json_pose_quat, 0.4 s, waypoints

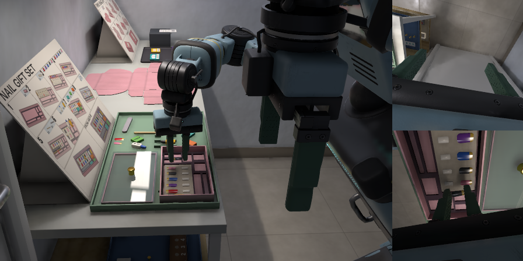R 492 -221 45, 0 -1 -100, 98 18 0, 24. L 387 261 332, 0 0 -100, 0 100 0, 110. Base. Camera 494 582 536, -5 -88 -46, -100 5 2
{"right": {"position": [0.492, -0.221, 0.045], "rotation": [0.002, 0.640, 0.768, -0.003], "gripper": 0.024}, "left": {"position": [0.387, 0.261, 0.332], "rotation": [0.000, 0.000, -1.000, 0.000], "gripper": 0.110}, "base": [0.000, 0.000, 0.000]}

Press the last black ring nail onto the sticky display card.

{"right": {"position": [0.474, -0.185, 0.030], "rotation": [0.000, 0.703, 0.711, 0.000], "gripper": 0.023}}
